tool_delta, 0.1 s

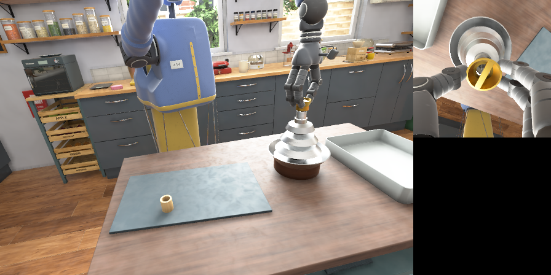R 311 220 722, -1 100 -5, -83 -4 -56, 43, tips 0 -32 176, 15 33 178, -15 34 178. Base. Camera 1275, -3 42 91, 100 8 0

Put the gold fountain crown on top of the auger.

R500500503500501500485t500507498i500495499m500494499 B500500500
